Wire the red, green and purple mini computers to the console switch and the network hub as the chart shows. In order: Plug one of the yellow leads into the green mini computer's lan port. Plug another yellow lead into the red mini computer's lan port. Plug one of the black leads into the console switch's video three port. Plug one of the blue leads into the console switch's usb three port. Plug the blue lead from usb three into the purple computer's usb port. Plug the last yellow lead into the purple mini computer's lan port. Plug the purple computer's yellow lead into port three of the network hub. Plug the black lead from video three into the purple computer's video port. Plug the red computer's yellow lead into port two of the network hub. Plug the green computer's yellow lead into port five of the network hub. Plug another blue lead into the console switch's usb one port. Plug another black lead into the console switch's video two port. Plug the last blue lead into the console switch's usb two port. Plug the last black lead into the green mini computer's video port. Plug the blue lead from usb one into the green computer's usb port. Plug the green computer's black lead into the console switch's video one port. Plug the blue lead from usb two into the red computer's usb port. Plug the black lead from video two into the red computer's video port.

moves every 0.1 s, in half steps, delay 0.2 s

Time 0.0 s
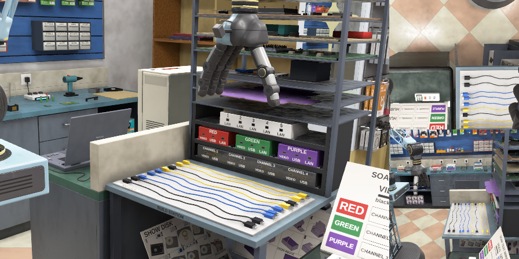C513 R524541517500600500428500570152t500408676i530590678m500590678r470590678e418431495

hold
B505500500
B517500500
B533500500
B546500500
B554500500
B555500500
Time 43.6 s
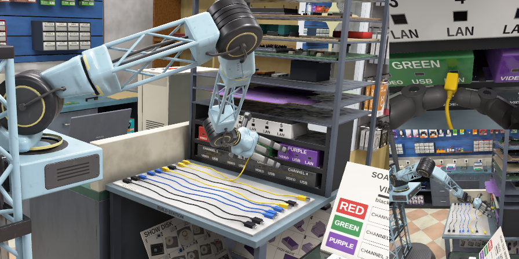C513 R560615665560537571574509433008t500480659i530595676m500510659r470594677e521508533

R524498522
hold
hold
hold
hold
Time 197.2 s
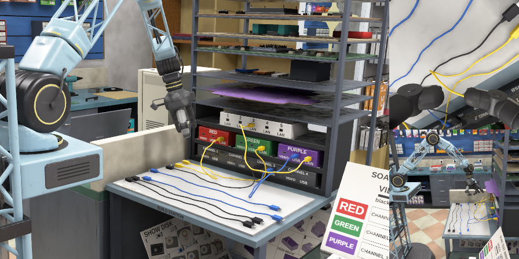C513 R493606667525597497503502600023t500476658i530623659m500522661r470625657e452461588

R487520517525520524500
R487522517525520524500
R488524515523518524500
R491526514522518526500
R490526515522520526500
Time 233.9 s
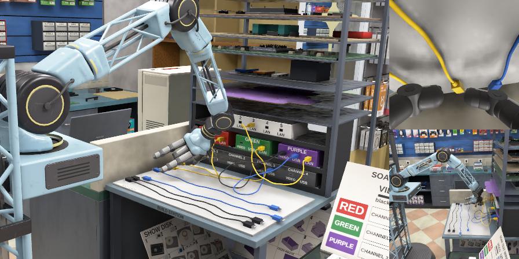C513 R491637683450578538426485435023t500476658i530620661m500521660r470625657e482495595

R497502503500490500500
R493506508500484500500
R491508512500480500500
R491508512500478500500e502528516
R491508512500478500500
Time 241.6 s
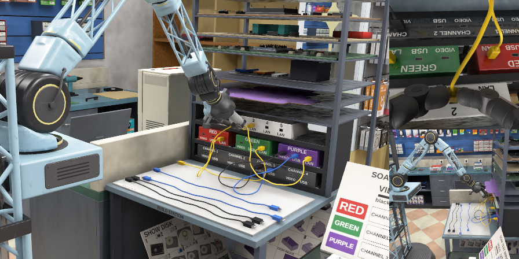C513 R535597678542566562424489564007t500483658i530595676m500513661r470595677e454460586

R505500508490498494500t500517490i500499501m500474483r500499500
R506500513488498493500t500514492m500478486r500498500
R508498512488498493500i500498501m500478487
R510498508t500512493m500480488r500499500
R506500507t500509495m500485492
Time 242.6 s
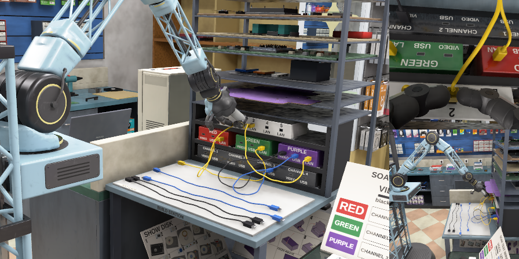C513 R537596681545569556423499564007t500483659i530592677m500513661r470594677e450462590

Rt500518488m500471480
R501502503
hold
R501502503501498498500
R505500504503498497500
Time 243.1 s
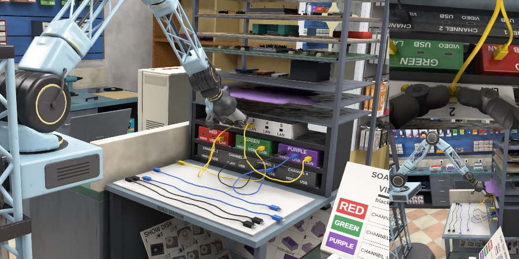C513 R538596681545569556423499564007t500483659i530594676m500513661r470594677e451462590

R508500507506498496500
R509498510512496492500
R511496511515496489500
R512496513516496487500
R514496514516496487500
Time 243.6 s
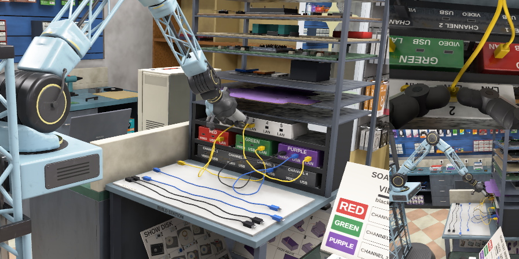C513 R538596682547564561422499562007t500483659i530594676m500513661r470594677e448464594

R514500514513496488500
R515500516509496493500
R513500516506498496500
R515498516
R514500518
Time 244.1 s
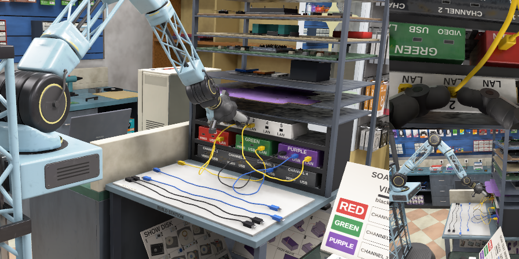C513 R540596683550554568420499560007t500483658i530594676m500514661r470594677e447467598

R515500516
hold
hold
hold
hold
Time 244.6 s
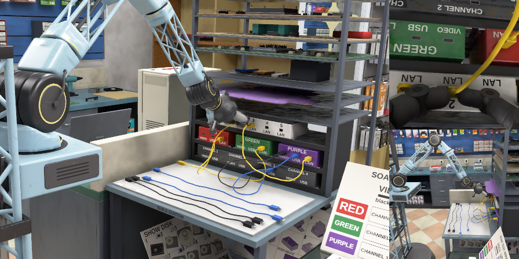C513 R540595684551553568420499560007t500483658i530594676m500514661r470594677e446467598

hold
R508500507
R502502501500500500500t500517489i500501500r500501499
R500502500t500513492i500508496m500477486r500508496
Rt500505497i500517491m500491494r500517491
Rt500499499i500526484m500501498r500527483
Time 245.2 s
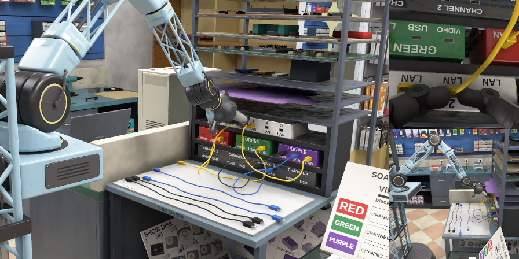C513 R540595684551553568420500560007t500483658i530595676m500513662r470594676e446467598

Ri500521486m500503498
Rt500499500i500515488r500515489
R501500498t500499500r500507494
R498498495t500497500m500502500
R492494488t500496500
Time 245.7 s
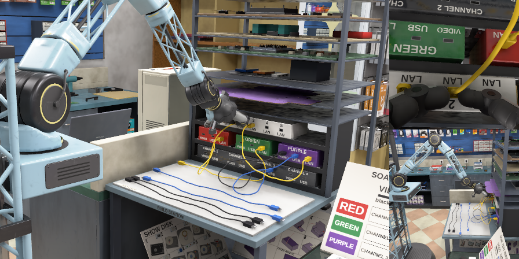C513 R540596684551553568420500560010t500483657i530620661m500516660r470623658e446467598

R486490482t500492500m500505500r500504497
R481488476t500492501
R479486471t500492501r500504496
R477484470t500496501r500501499
R482488480t500501500
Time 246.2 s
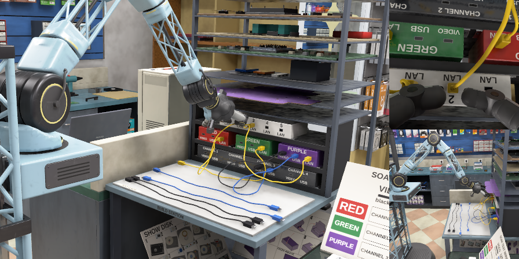C513 R536594679551553568420500560021t500476658i530620661m500520660r470625657e443463595

R492496493
hold
hold
R486486486497498501500t500501500
R471474476497494501500
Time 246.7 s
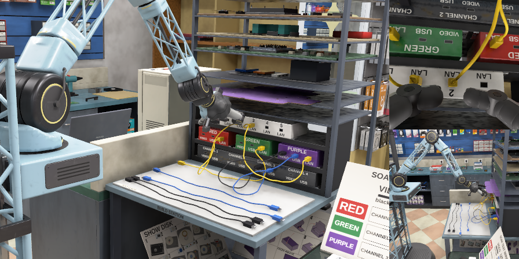C513 R534592676551553568420500560023t500475658i530620661m500521660r470625657e442461594

R460466481495486502500
R457472494493476502500
R457480505491470501500
R455490506492466499500
R454498508491466496500
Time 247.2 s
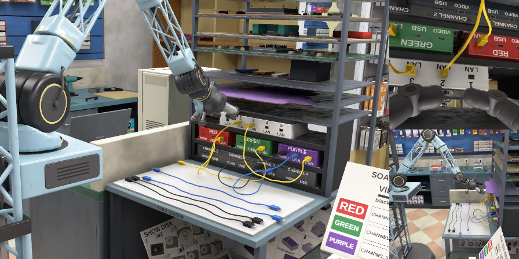C513 R525586673542556571413501550022t500476658i530620661m500521660r470625657e442453583

R454506508491466496500
R454514508491466495500
R455518506492464493500
R454526508492464493500
R454530508492466493500
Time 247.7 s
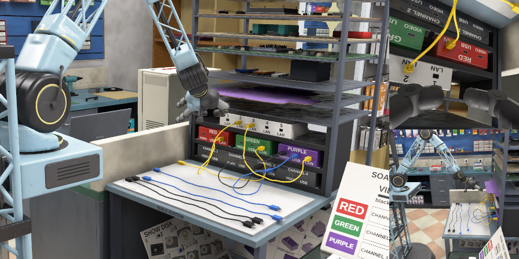C513 R513587675523560576403509522022t500476658i530620661m500521660r470625657e446451579

R454536508490468494500
R453540510490468494500
R456546513490468494500
R459556517487468495500
R464564527484468498500
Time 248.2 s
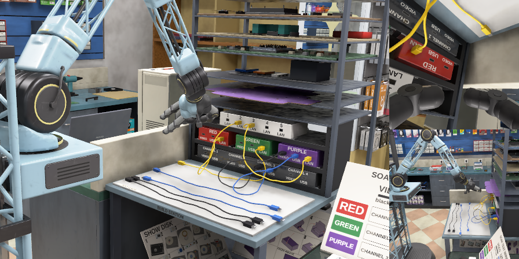C513 R500596677505566575402517492022t500476658i530620661m500521660r470625657e450455582

R467574535481470504500
R478580545481476510500
R491582552481482516500
R505578555481488521500
R514572554483494523500
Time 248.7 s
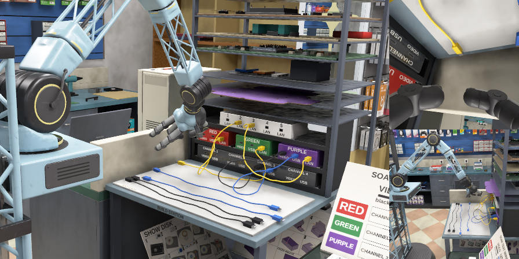C513 R492614686485576563407511465022t500476658i530620661m500521660r470625657e456470596

R517560545487498523500
R517550534490502520500
R510542519494502515500
R504538506499502508500
R500524500
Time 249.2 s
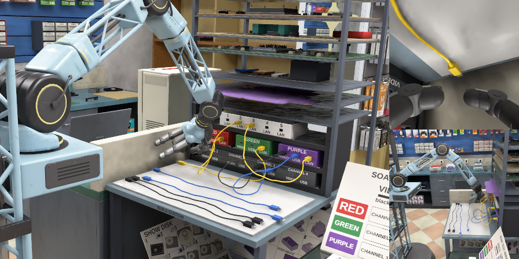C513 R495631698467579552408488462022t500476658i530620661m500521660r470625657e462492609

hold
R500498500500500500500
hold
R501500498
hold
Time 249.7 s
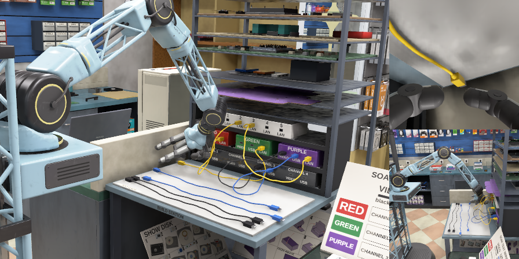C513 R495635698466578552409485462022t500476658i530620661m500521660r470625657e464494609

hold
R502510501495502496500
R506518502490502494500
R505522504488502493500
R505522504488504493500
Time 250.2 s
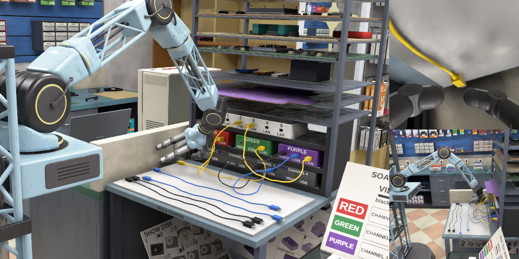C513 R496636698467580551408486463022t500476658i530620661m500521660r470625657e462495611

R503522503
R497522503497502497500
R497520501
R497514501
R499506502i500507494
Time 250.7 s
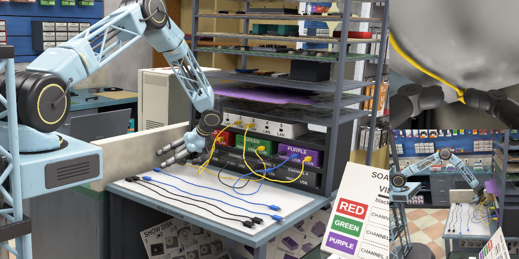C513 R496642699471584546407487466022t500476658i530620661m500521660r470625657e459499614

Ri500507494
hold
Rt500501501i500502498m500499500
Rt500504501i500499501m500496500
hold
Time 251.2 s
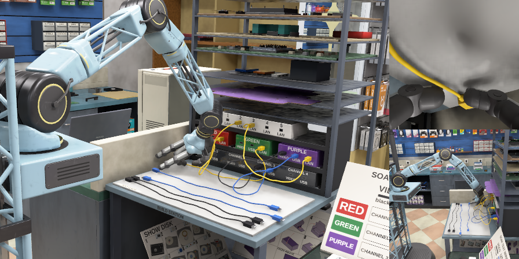C513 R496643699472584546407487466021t500477657i530626656m500521660r470625657e459499615

Rt500504501m500496501
Rt500504500m500496500
Rm500495500
Rt500503500m500495500
Rt500503500m500495500
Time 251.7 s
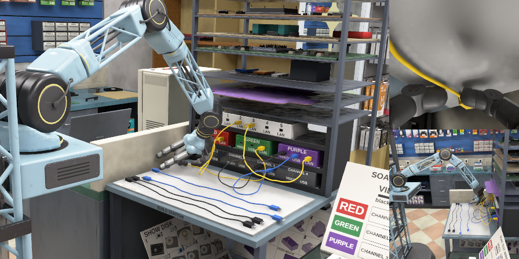C513 R496643699472584546407488466012t500481658i530625657m500516660r470625657e459499615

Rt500504500m500495500
Rm500495500
Rt500504500m500495500
Rt500504500m500495500
Rt500504500m500494499
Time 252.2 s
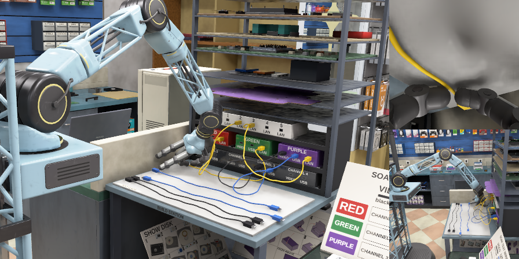C513 R496643699472584546407488466002t500484658i530625657m500509660r470625657e459499615

Rt500504500m500495499
Rt500504500
Rt500505500m500498499
Rt500502499m500495497r500499501
Rt500505496i500496503m500489493r500494505
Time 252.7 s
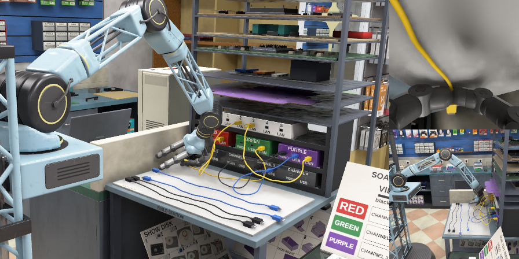C513 R496643699472584546407488466000t500487658i530625657m500507662r470625657e459499615

Rt500508494i500492507m500484489r500493506
Rt500509494i500492507m500483489r500493506
Rr500492506
R498496499i500491507r500492506
R497492497i500490508r500492506
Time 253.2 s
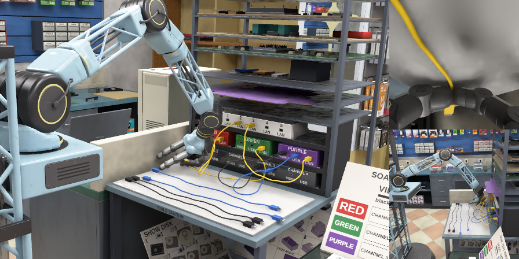C513 R496643699471584545407487466000t500487658i530622659m500506661r470618663e459499615

R492486488502500501500i500490507r500492505
R483484476499500504500i500492506r500492505
R474486456495500513500i500492506r500493504
R463488439492500521500t500508495i500492505m500486491r500492504
R459496429493500519500t500507496m500487492
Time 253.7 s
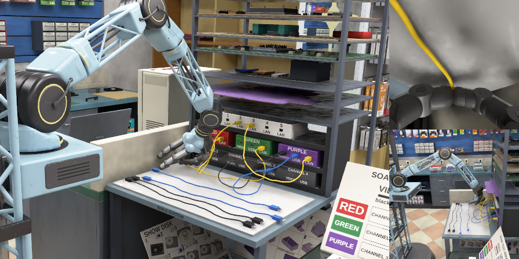C513 R493640695469584545407484466000t500487658i530612667m500506661r470606671e458495613

R458504430496498511500t500508495i500498501m500486491r500494503
R463512445498498506500t500507496i500496502m500487492r500494503
R476514463i500496502
R489510479499500502500t500503497i500501499m500493494r500504498
Rt500495499i500514491m500506497r500517490
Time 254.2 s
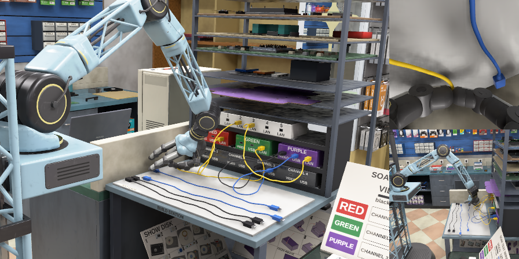C513 R483641679460582542410473466000t500487658i530604672m500506661r470597676e460490609

Rt500490500i500520486m500515499r500522486
Rt500489500i500519486m500516499r500516490
Ri500511491m500512501r500514489
Rr500510492
hold
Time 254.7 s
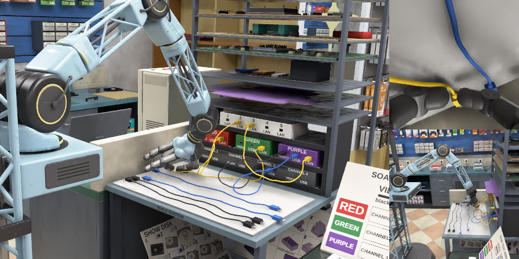C513 R482642678459582541410472467017t500479658i530622660m500519660r470616664e460490609

hold
hold
Rt500500501
R500494500
R500484500
R501476503508498495500
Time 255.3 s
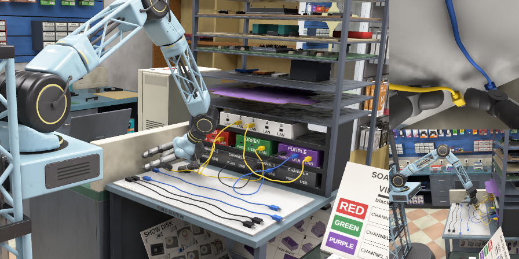C513 R483641678459582541410472467023t500476658i530625657m500522660r470624657e460489609

R503474503516496491500
R503472503519496488500
R503474503519496488500
R501482503
hold
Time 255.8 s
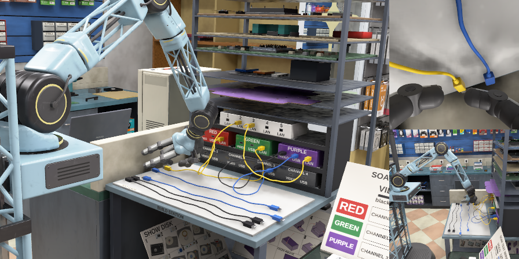C513 R483635679465579550409484461023t500476658i530625657m500522660r470624657e461483603

hold
hold
R495502509503490499500
R490504520503478499500
R486508525501472498500
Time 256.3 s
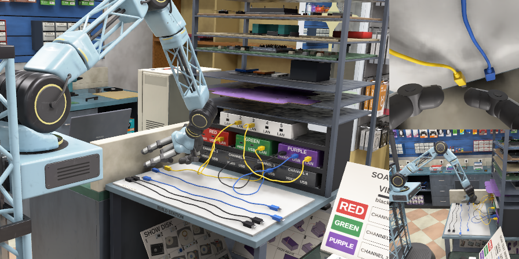C513 R483634679464578551410486458023t500476658i530625657m500522660r470624657e462483603

R487508523501474498500
R487506523501474498500
R487506523501474498500
R484508524500474500500
R487508523502476501500
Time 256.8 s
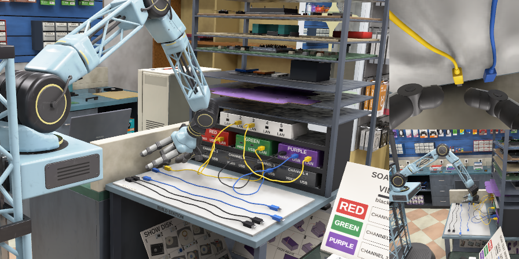C513 R479636685454579541423488438023t500476658i530625657m500522660r470624657e461490608

R492512514502486501500
R498516506
R498518499500500500500
R501514498
R499506497
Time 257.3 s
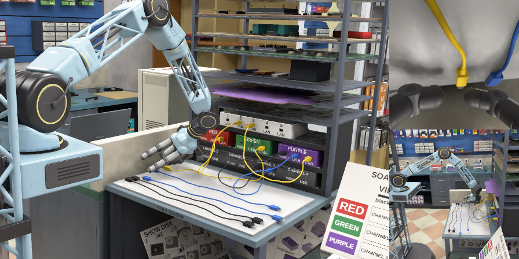C513 R477639688449578536430488429023t500476658i530625657m500522660r470624657e461496612

R495500496
R494500493
R494500493
R496500494
R495500496
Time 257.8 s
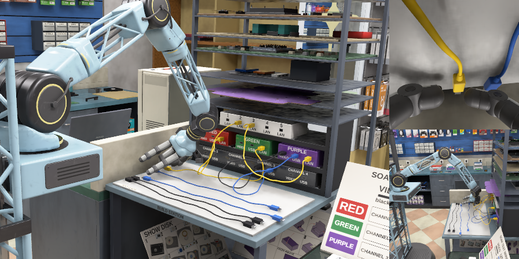C513 R476640687449578537430488429023t500476658i530625657m500522660r470624657e461495612

R495502496
R496502494
R496504494
R496504494
R494500493i500499501
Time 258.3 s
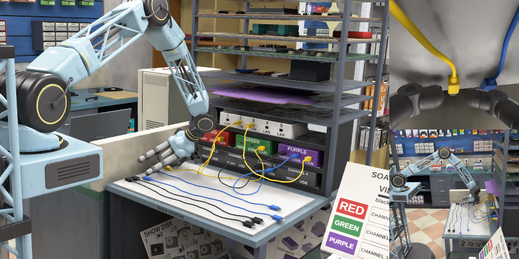C513 R475641686450578537430488429023t500476658i530625657m500522660r470624657e461495611

R494494493
R497484497
R501476498501498498500i500501499
R510480491500494500500
R519490484499490502500i500501499
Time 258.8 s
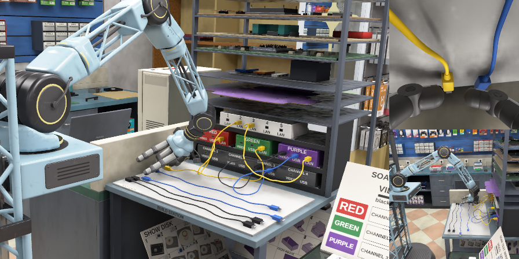C513 R474639685450578537430488429023t500476658i530624658m500522660r470624657e460493611

R527498480497488503500
R527496480497486501500
R523496479497486501500
R522498481497488501500i500502498
R515500489
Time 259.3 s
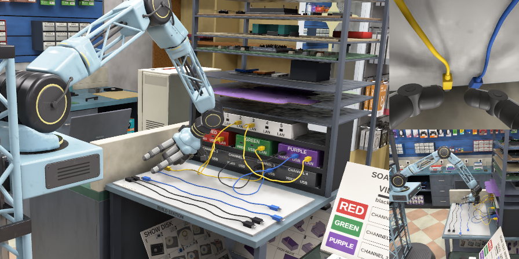C513 R480636680445578530438486422023t500476658i530623658m500522660r470624657e463494610

hold
hold
hold
R491500507495500490500
R481500512491502477500
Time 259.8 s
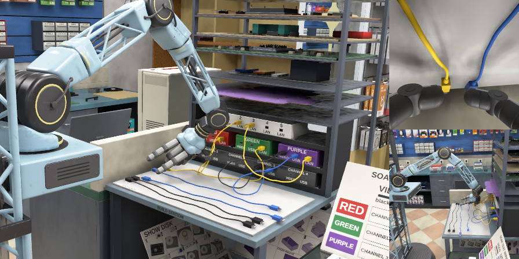C513 R482636679444578527441485421023t500476658i530623659m500522660r470624657e464495610

R472498517489504472500
R475498516487504472500
R479498516488504470500
R475500516488504470500
R475498516488504470500
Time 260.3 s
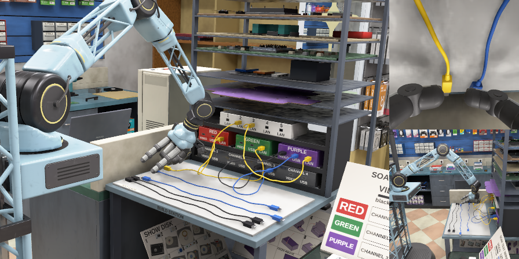C513 R477637682463591521436492424023t500476658i530623659m500522660r470624657e446488615

R479500516489502472500
R486508510492502482500
R494516504
R501520498499500497500
R503516499
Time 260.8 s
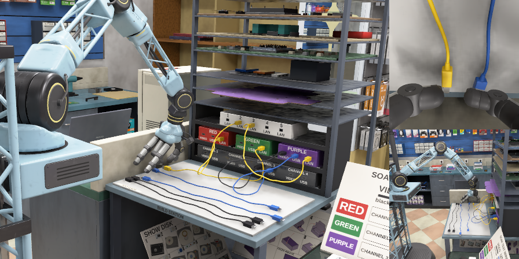C513 R473639685481597515433498425023t500476658i530623659m500522660r470624657e430487619

R501508503
R503502503
R505500504
R506500507
R506502507
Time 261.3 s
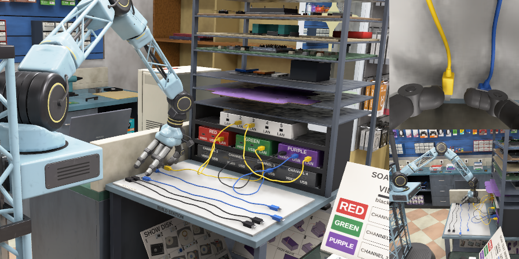C513 R474640686481597515434499425022t500477658i530623659m500522660r470624657e430489620

R507502505
R505502504
R504502506
R504504506
R505504504
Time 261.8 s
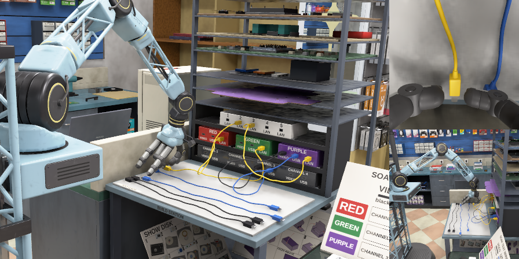C513 R475641687481597515434498425022t500476658i530623659m500522660r470624657e431491621

R505500504
R505494504
R503482503
R502472501501500503500e507482488
R510478495505500510500
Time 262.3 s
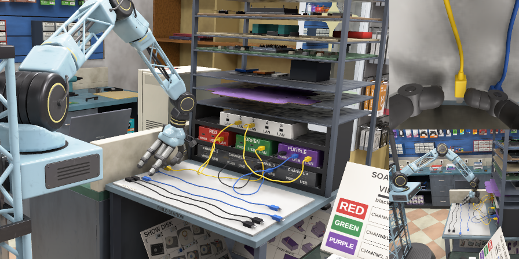C513 R476640688481597515434498425022t500476658i530623659m500522660r470624657e431491621

R523492490509500521500
R528500487513498528500
R528498487512498530500
R527498487512500530500
R527498487512500530500
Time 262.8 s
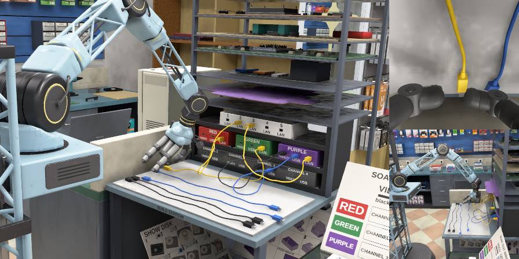C513 R481637686465591521435493424022t500476658i530623659m500522660r470624657e447491616

R528498487512498530500
R526498488513498528500
R516500491510500519500
R506500496
hold
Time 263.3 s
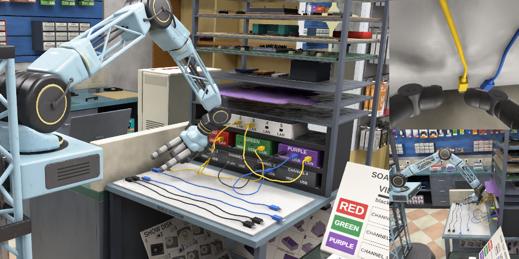C513 R487636684445579529438485423022t500476658i530623659m500522660r470624657e465498611

hold
hold
R483500500500500494500
R465500502502500488500
R455500504503500486500
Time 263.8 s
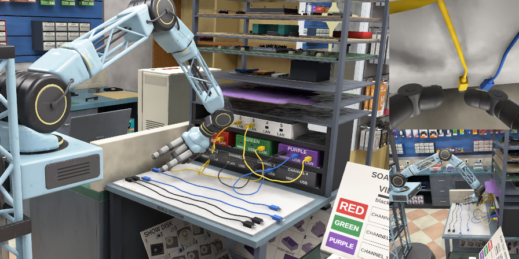C513 R486636684446579530438486423022t500476658i530623659m500522660r470624657e464497610

R458500503501500485500
R461502502501500485500
R458500503501500485500
R474508501502500490500
R491516501
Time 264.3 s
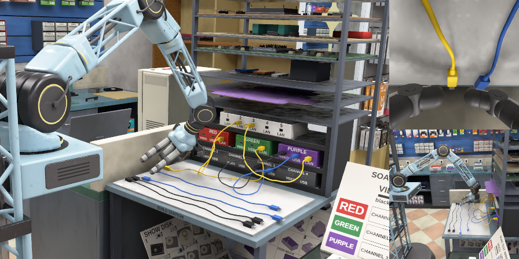C513 R475637685456584532437496423022t500476658i530623659m500522660r470624657e454489611

R503520499
R502514501i500502498
R501508503
R505506504i500499501
R506506507i500501499
